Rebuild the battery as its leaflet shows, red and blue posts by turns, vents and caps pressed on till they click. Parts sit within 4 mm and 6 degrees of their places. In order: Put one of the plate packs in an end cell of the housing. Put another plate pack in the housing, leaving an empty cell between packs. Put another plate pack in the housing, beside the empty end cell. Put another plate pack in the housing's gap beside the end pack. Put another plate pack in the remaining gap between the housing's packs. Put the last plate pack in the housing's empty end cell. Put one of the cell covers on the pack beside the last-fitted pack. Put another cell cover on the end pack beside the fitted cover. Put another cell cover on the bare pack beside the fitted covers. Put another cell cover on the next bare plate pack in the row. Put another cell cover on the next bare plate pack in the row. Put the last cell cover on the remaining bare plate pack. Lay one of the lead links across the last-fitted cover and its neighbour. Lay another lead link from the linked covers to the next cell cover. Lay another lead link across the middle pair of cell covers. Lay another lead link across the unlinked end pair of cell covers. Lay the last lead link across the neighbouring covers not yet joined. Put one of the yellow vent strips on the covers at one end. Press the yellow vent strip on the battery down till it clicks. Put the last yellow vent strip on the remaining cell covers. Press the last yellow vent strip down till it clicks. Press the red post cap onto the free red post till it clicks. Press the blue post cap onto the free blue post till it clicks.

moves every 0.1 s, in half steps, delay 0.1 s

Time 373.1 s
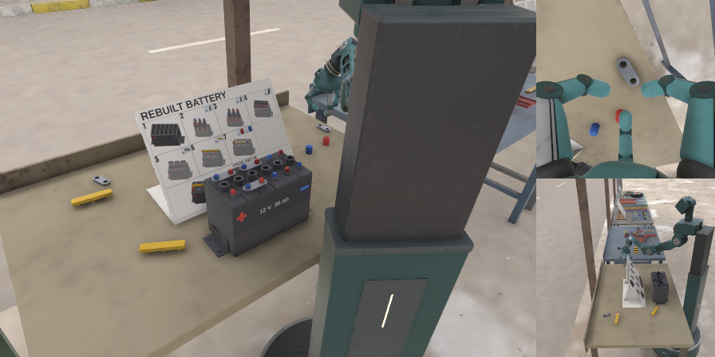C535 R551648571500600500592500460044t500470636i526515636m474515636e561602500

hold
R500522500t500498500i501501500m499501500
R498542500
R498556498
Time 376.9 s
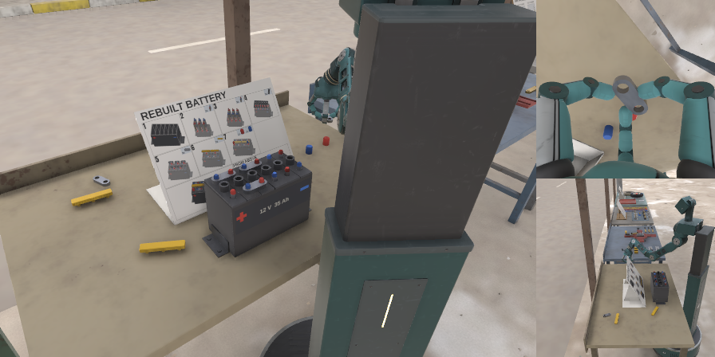C535 R551652564500600500578500437030t500476636i522513636m482510636e559615490

Ri491493495m505498497 B488500485
Ri491493495m505499497 B475501469
R503494493i491493495m505499497 B462502452
R506492489i491493494m505499497 B452503441
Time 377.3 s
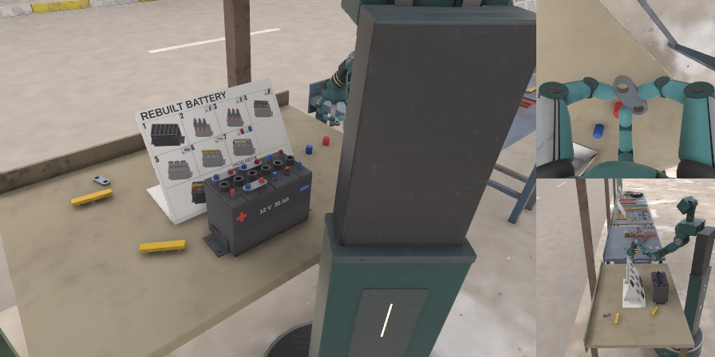C535 R560653557501600499574499433030t500476636i522513636m482510636e563615484

R504494491i491493494m505499497 B445503434
Ri491492494m505499497 B442504430
Ri491492494m504499497 B443504430
Ri491492494m504499497 B447503436
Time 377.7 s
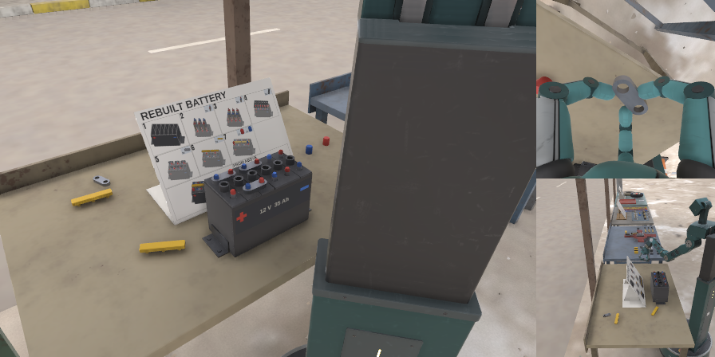C535 R590652528500600500559500419030t500476636i522513636m482510635e577615459

Ri491492494m504499497 B454502445
Ri491492495m504499498 B464502456
Ri491492494m504499498 B476501470
R500504507i491492494m504499498 B489501489
